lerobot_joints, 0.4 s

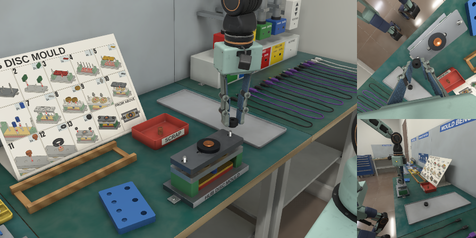R joints 42 6 31 122 -4 53 -155, 385 -78 145, 0 0 -100, 55 84 0, 27. Torso joints 281. Base. Camera -21 633 561, 56 -69 -46, -77 -63 0
{"j1.pos": 41.6, "j2.pos": 5.9, "j3.pos": 30.8, "j4.pos": 122.4, "j5.pos": -3.9, "j6.pos": 52.8, "j7.pos": -155.2, "grip.pos": 19, "t1.pos": 280.8, "forward.pos": 0.0, "left.pos": 0.0, "turn_left.pos": 0.0}

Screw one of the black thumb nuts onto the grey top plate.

{"j1.pos": 41.1, "j2.pos": 5.8, "j3.pos": 31.3, "j4.pos": 123.2, "j5.pos": -3.4, "j6.pos": 52.2, "j7.pos": -155.7, "grip.pos": 13, "t1.pos": 280.8, "forward.pos": -0.1, "left.pos": 0.1, "turn_left.pos": 0.0}
